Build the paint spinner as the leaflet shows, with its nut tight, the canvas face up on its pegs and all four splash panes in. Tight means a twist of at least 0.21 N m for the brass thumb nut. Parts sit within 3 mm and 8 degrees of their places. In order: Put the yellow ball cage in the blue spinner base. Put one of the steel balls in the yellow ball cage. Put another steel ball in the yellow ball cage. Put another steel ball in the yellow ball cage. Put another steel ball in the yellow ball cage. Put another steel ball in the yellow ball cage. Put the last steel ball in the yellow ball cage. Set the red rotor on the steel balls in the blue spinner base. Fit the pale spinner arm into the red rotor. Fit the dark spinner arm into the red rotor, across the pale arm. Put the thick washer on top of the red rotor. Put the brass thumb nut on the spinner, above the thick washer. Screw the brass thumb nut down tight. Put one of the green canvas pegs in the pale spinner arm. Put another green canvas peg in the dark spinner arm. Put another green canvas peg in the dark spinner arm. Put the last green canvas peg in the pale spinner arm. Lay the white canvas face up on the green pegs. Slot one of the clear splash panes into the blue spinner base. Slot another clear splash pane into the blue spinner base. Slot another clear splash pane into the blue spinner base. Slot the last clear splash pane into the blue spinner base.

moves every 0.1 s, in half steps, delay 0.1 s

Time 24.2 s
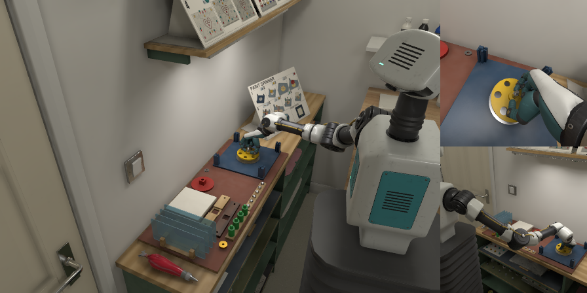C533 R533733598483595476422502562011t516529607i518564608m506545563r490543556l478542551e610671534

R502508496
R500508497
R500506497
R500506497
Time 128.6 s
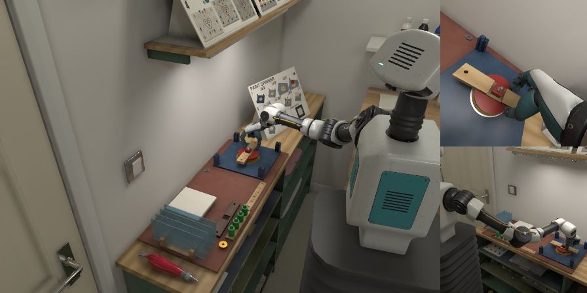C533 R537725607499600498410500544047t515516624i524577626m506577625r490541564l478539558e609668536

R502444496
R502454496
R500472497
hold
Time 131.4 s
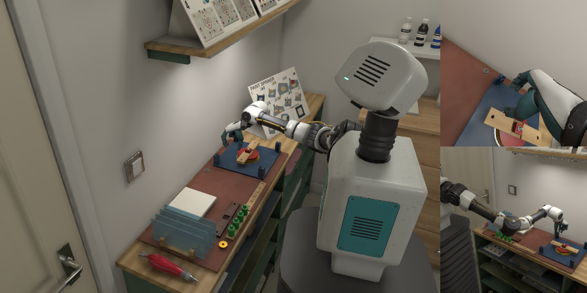C533 R514714586499600498410500545048t515515624i524578626m506578625r490541566l479539559e592663518

R502506435
R501508418502498499500
R500510403
R498512394500498500500
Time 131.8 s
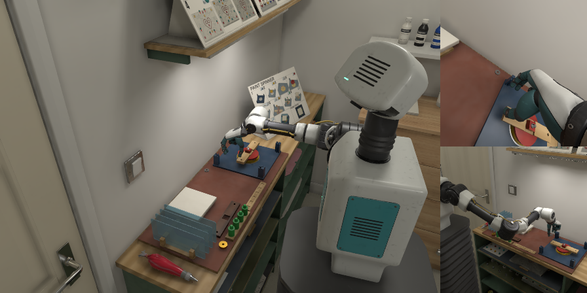C533 R514716573499600499410500544052t515513624i524580626m506580625r490541566l479539559e603661518

R497514393
R497514393500498500500
R498514394
R499514396499498498500
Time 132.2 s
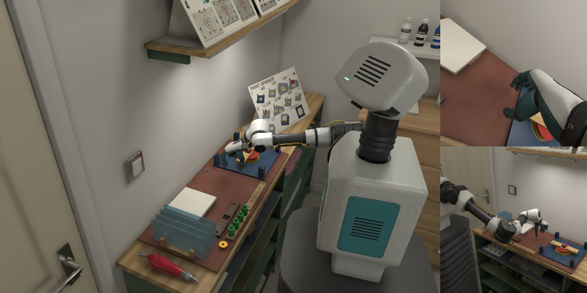C533 R514719551499600500410500543052t515513624i524580626m506580625r490541566l479539559e613660517

R498512397
R497510406500498500500
R497512413
R498510423500498500500
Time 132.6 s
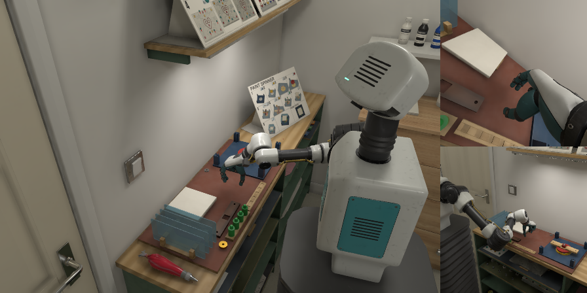C533 R514722530499600500409500542052t515513624i524580626m506580625r490541566l479539559e616672508

R495508433
R497506444502498499500
R497506454
R499504463
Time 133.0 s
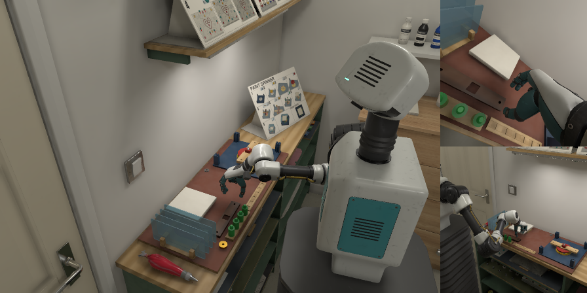C533 R514725516499600500409499542052t515513624i524580626m506580625r490541566l479539559e615686493

R498502471
hold
R498498494
hold
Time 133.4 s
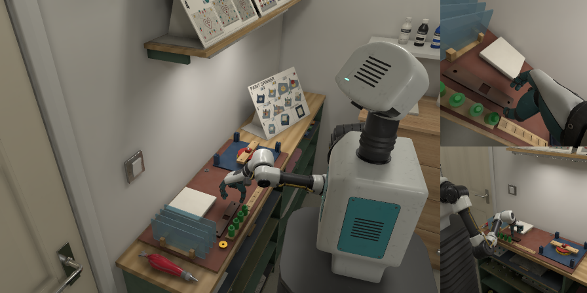C533 R514725510500600500409500541052t515513624i524580626m506580625r490541566l479539559e614692485

hold
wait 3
R496500498
hold
R497500500
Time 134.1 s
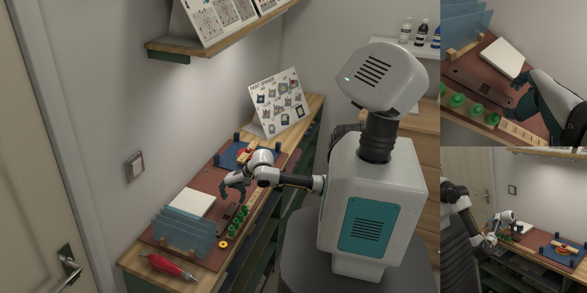C533 R513726510500600500409500541052t515513624i524580626m506580625r490541566l479539559e613692485

hold
hold
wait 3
R498510497
R496522495
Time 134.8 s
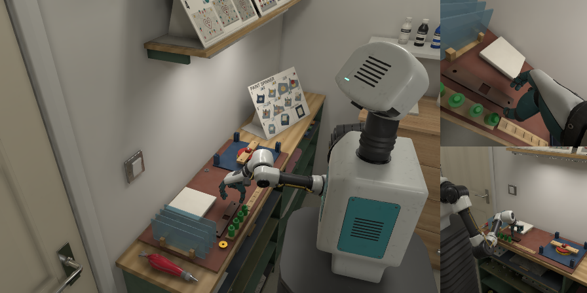C533 R513726510500600500409500541052t515513624i524580626m506580625r490541566l479539559e613692485

R496530495
R498532497500498500500
R498530497
R500526497
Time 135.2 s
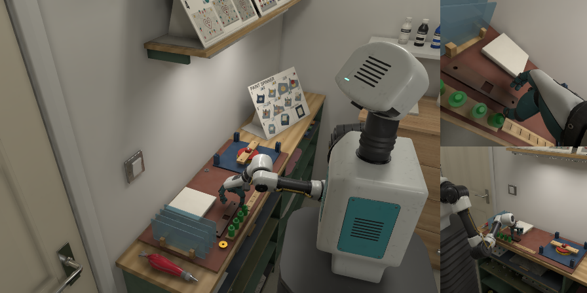C533 R513732510500600500409500541052t515513624i524580626m506580625r490541566l479539559e612695481

R499518498
R499512498
R499506498
hold
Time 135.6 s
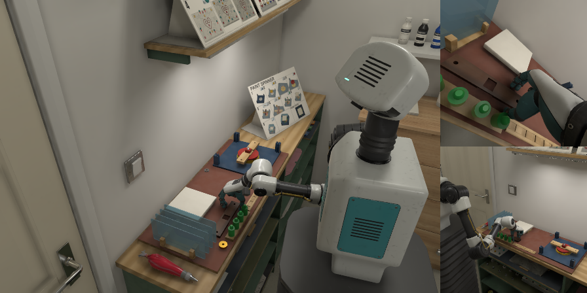C533 R513737510500600500408500540052t515514624i524580626m506580625r490541566l479539559e612696478

hold
Rt500505500i500495500m500495500
hold
Rt500505500i500495500m500495500
Rt500504500i500494500m500495500
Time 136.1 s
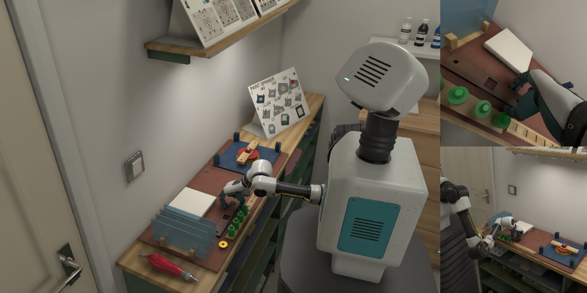C533 R513737510500600500409500540045t515517624i524577626m506577625r490541566l479539559e612696478

Rt500504500i500494500m500495500
Rt500504500i500494500m500495500
Rt500505500i500497500m500495500
Rt500501500m501500500
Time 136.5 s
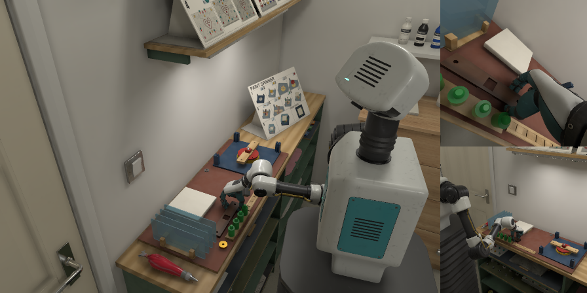C533 R513737510500600500409500540036t515520625i524571626m506571625r490541566l479539559e612696478

Rt501511497i499494498m500496498r500500499l500500499
Rt502522494i499488497m500491496r500500497l500500497
Rt502530491i498485496m499487495l501500497
Rt502528492r500500497l501501497
Rt502528492i498484496m499487496r500500497l501501498
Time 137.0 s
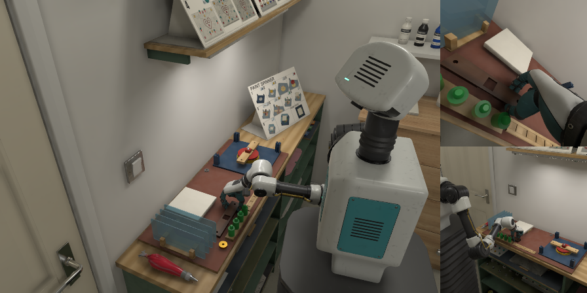C533 R513737510500600500409500540033t515522624i524569625m506569625r490541563l479539557e612696478

Rl500500498
Rr500500497l500500498
hold
Rt503529491r500501497l500501498
R499492498
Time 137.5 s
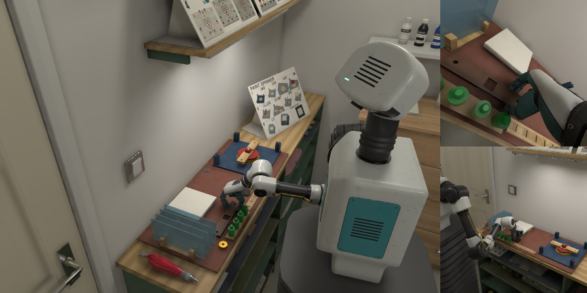C533 R513737510500600500409500540032t515522624i524569626m506569625r490541559l479540553e612696478

R499482498
R499470498r500501499l500501499
R500458500500502500500
R504450512500508500500
